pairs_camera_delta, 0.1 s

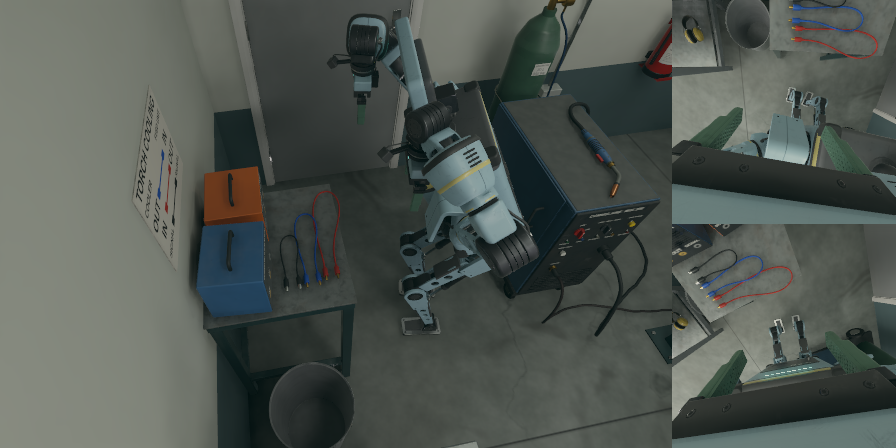R 73 -346 1220, 1 60 80, 3 -80 60, 110. L 188 -90 1025, -1 59 81, 0 -81 59, 110. Base. Camera 2049, -1 -60 -80

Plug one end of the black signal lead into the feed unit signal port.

R: position x=+0 y=+0 z=+0 | L: position x=-2 y=+12 z=-6 rotation rx=+1.5 ry=-2.3 rz=-1.4
